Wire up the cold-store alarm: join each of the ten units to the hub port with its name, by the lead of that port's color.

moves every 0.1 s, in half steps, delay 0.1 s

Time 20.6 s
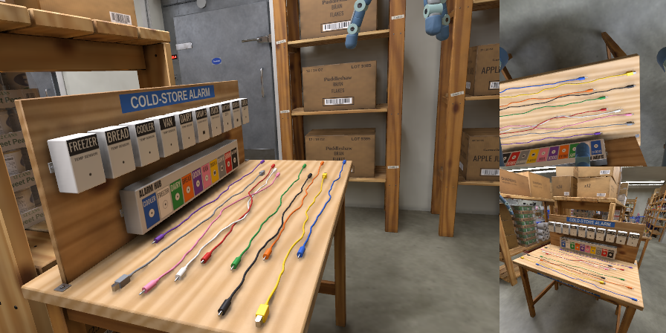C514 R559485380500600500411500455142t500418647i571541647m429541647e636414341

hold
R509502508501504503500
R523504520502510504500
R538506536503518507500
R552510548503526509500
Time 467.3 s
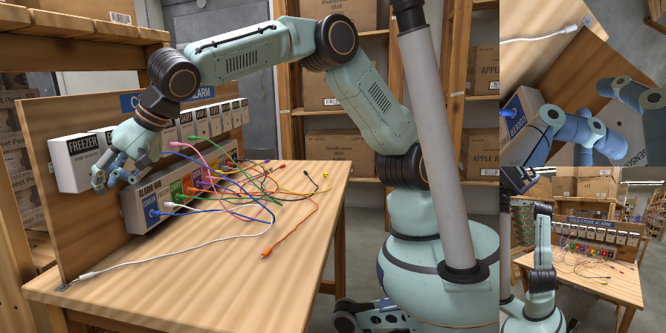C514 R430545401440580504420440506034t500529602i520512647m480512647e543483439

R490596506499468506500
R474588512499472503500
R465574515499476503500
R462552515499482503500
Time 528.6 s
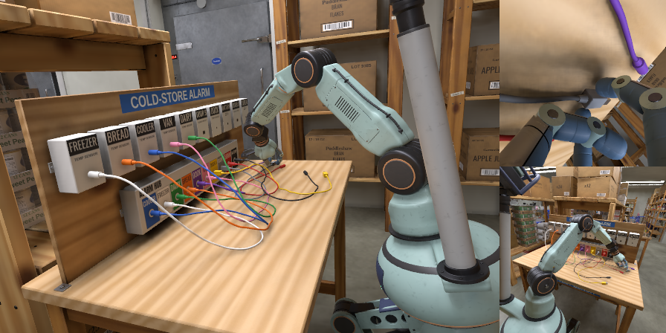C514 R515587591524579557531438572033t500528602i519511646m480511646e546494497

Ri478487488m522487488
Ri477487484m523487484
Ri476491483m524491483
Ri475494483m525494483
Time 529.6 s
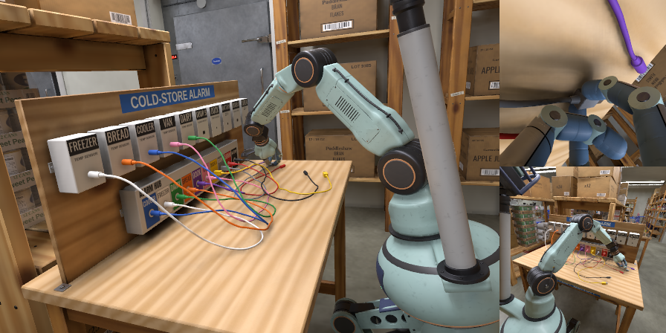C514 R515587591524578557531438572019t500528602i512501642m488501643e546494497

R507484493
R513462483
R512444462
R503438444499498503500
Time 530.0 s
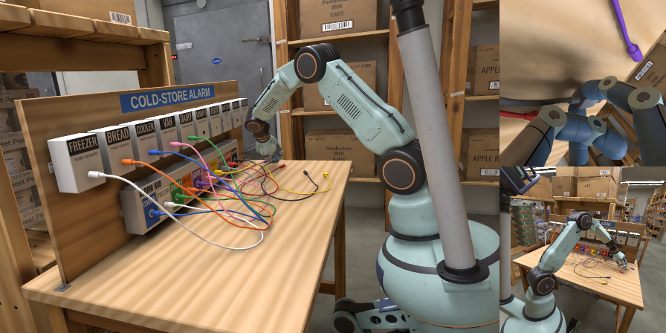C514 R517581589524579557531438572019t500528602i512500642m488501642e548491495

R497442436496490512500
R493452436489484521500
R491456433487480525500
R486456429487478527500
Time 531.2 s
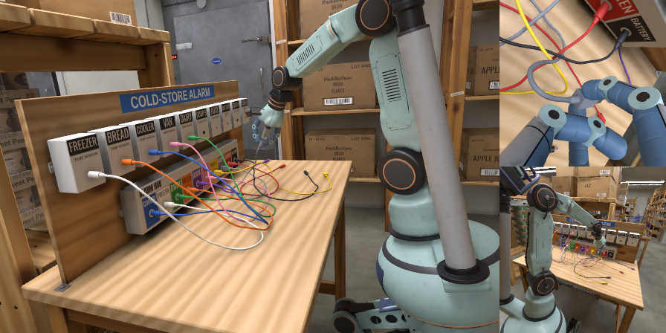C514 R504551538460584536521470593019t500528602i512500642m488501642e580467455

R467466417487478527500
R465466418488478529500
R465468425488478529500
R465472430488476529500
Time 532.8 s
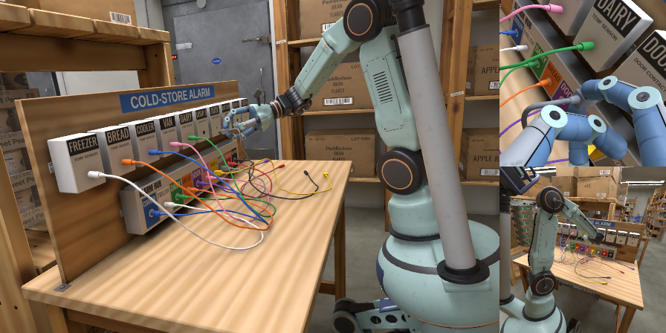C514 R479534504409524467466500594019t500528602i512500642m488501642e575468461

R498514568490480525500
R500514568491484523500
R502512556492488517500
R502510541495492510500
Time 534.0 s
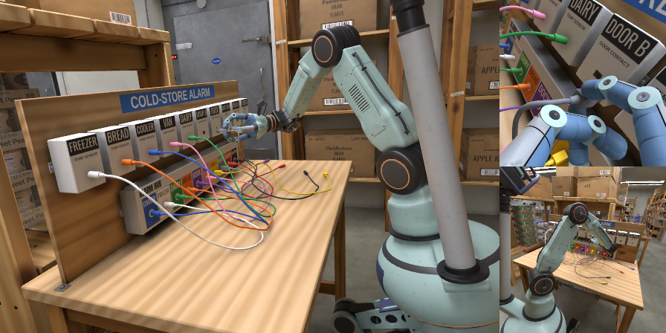C514 R475536518412501452452498588019t500528602i512500642m488501642e560481489

R465496467502504499500
R470496479
R479498492
R484500501
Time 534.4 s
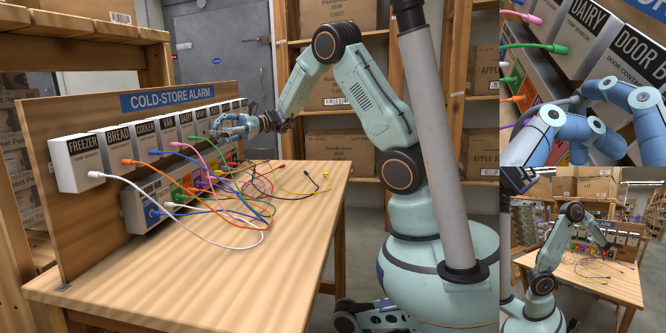C514 R468535512411502454454498589019t500528602i512500642m488501642e559479484

R487500506
R489500505
R490500504
R490500504
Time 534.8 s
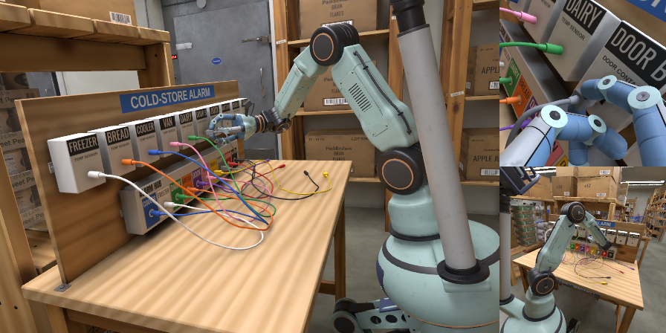C514 R466535513411502454454498589019t500528602i512499642m488500642e558480485

hold
hold
hold
R499500498
R505500497
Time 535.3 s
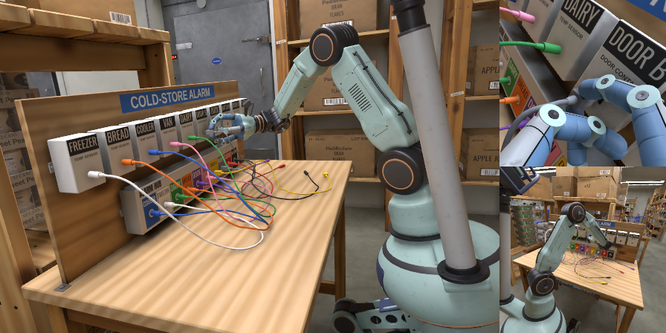C514 R465535513411502454454498589020t500528602i512498641m487498641e558480485

R510500494
R513500494
R510500496
hold
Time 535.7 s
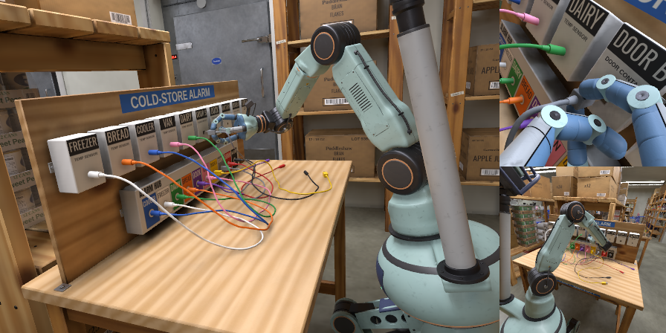C514 R467535512411502454454498589020t500528602i512498641m488499641e559480484

hold
hold
R495500503499508498500
R490502506499512498500
R489502505500508500500
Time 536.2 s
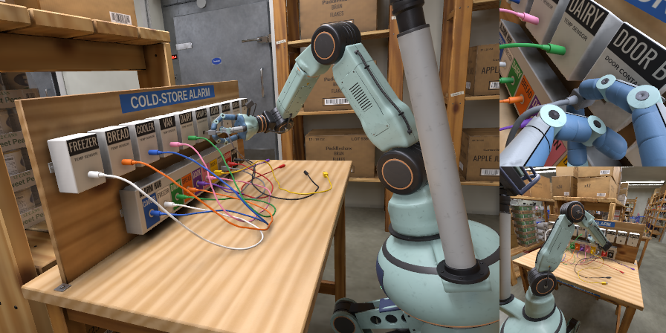C514 R467535513410502456456498590020t500528602i512498641m488499641e559479483

R489500505500504500500
R489500505
R488500503
hold
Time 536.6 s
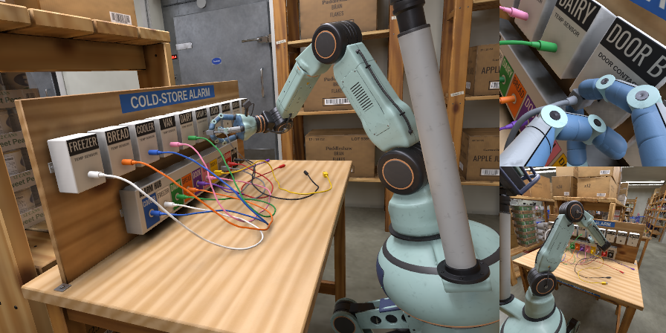C514 R465535514409502459459498591020t500528602i512497641m487498641e559479483

hold
hold
R504502502
R518502505
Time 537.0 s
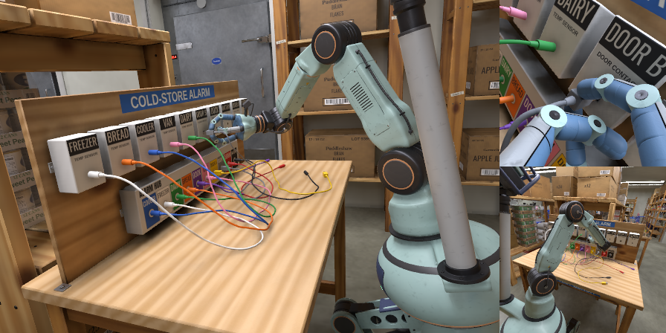C514 R465536514409502459459498591020t500528602i512496640m487497640e559479483

R532502513
R543502523
R543504530
R536504527
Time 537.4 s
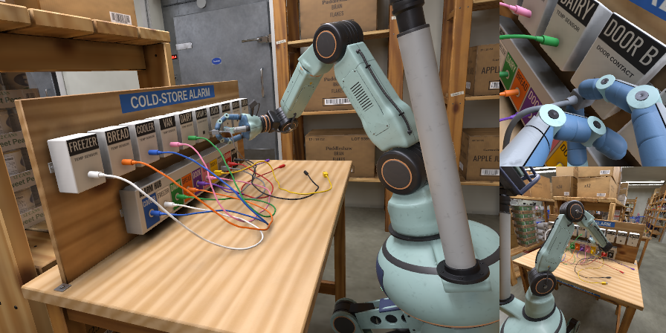C514 R471536517409502460460498591020t500528602i512498641m487498641e561479484

R527502521
R520502513
R510502505
R504500502
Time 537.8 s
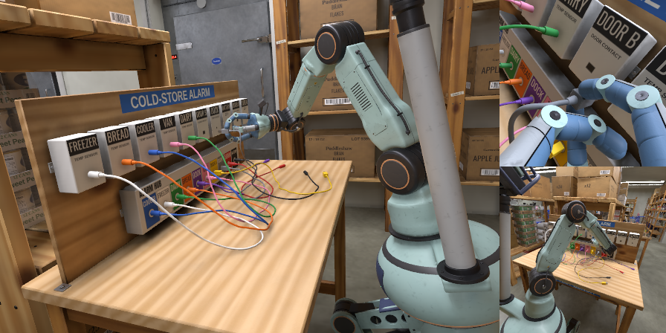C514 R478537521409502460459498591020t500528602i512498641m487498641e562479486

hold
hold
R486498485
R471496473
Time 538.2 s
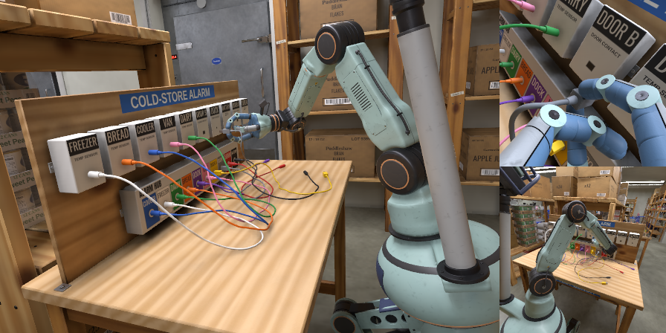C514 R478537522409502459459498591020t500528602i512498641m487498641e562479487

R461494461
R458494460499500498500
R466496472
R474496485
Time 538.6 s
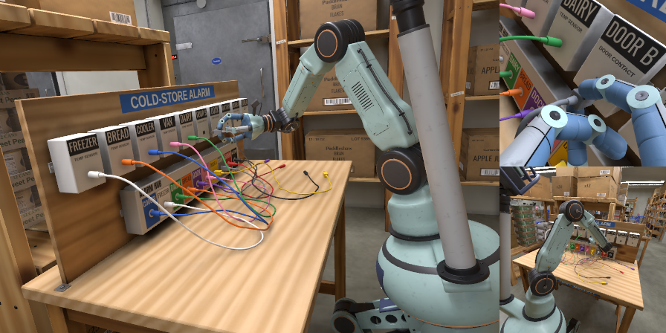C514 R471536514409503459459499591020t500528602i512498641m487499641e561478483

R485500495
hold
hold
hold
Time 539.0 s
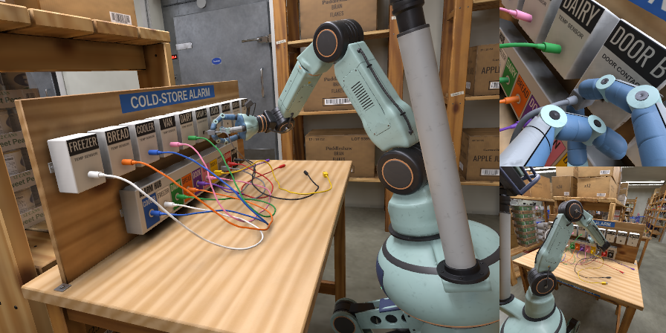C514 R467535513409503459459499591020t500528602i512498641m487499641e560478482

hold
R498498501502502499500
R496498505
R493500504502500499500
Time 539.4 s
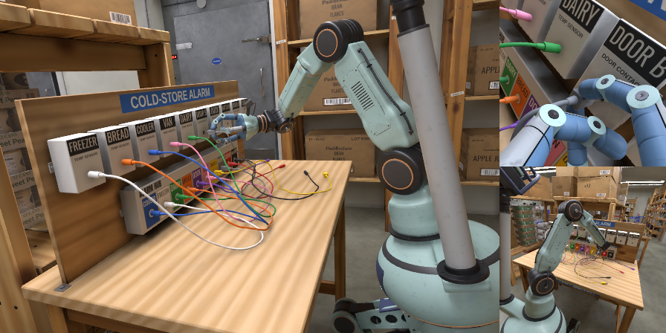C514 R467535513409503460460499592020t500528602i512498641m487499641e560478482

R490502504
R490500504
R490498504
hold
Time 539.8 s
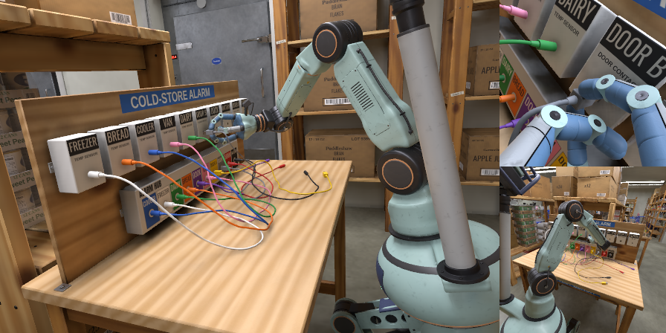C514 R465535514409504460460498591020t500528602i512498641m487498641e560478482

hold
R494500502
R493500504
hold
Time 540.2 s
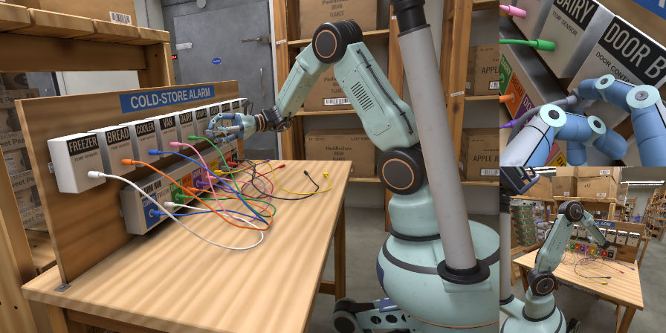C514 R465535514409504460460498591020t500528602i512497641m487497641e559479483

R493498500
hold
R492502498
R493504500
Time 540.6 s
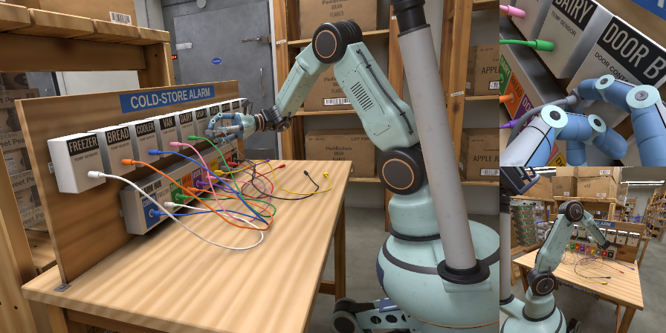C514 R465535514409504460460498591020t500528602i512497640m487497641e559479483

R492504503
R490502504
R486500504
hold
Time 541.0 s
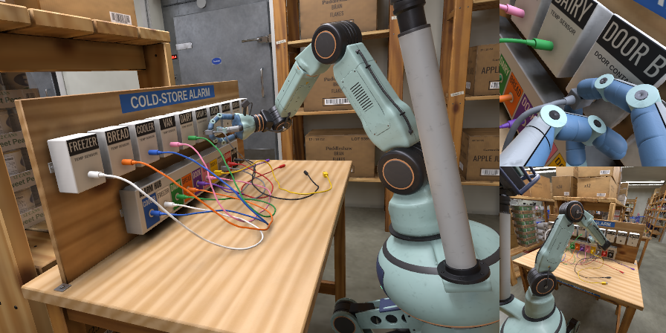C514 R464535514409504460460498591020t500528602i512496640m487497641e559479483

hold
R496500498
R501500497
hold
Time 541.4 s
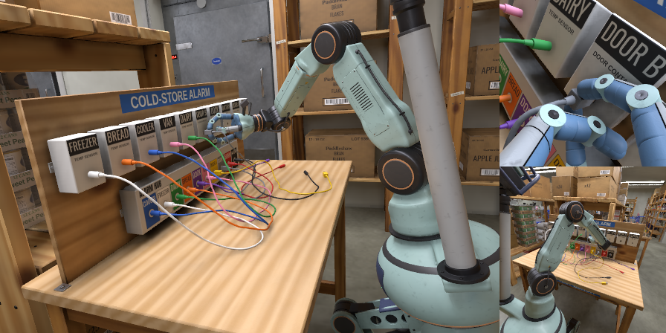C514 R464535514409504460460498591020t500528602i512496640m487497641e559479483

hold
hold
Ri511507499m490507499
Ri511507498m489507498
Ri511507498m489507498
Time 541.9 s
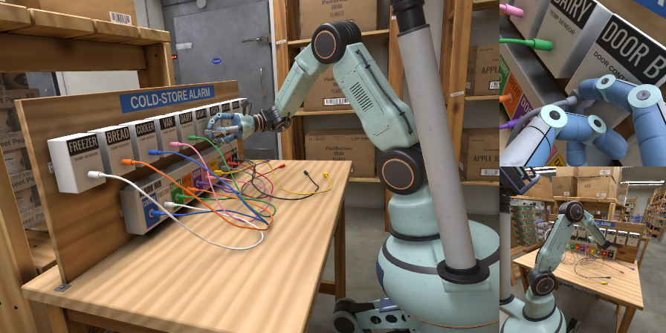C514 R464535514409504460460498591022t500528602i514499639m485499640e559479483

Ri515509501m486509500
Ri505507505m496507505
Ri498505506m502505506
Ri493503505m508502505
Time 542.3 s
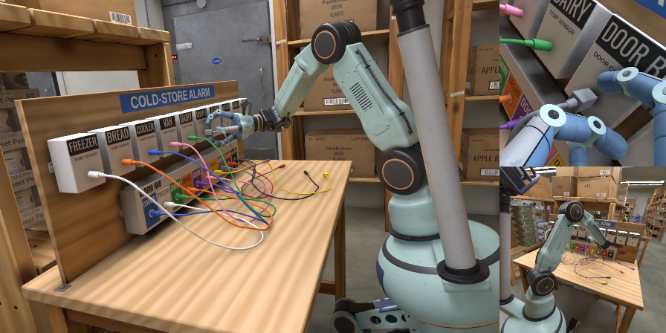C514 R464535514409504460460498591041t500528602i527509641m473509641e559479483

Ri494502504m506501504
hold
hold
hold
R513500494498492501500i499500500
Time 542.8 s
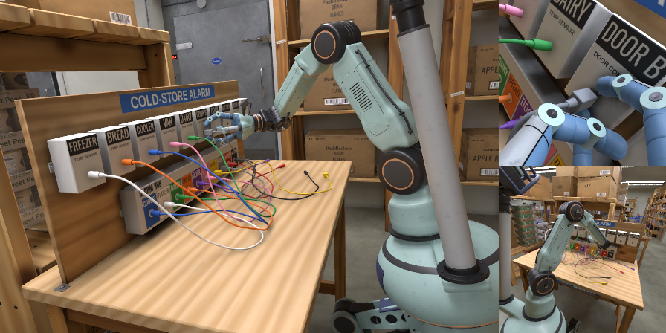C514 R464535514409504460460498591034t500528602i521511646m479511647e559479483

R524500490497484502500
R529502489495480503500m501501500
R526502488495482503500t500500499
R515500493497488502500
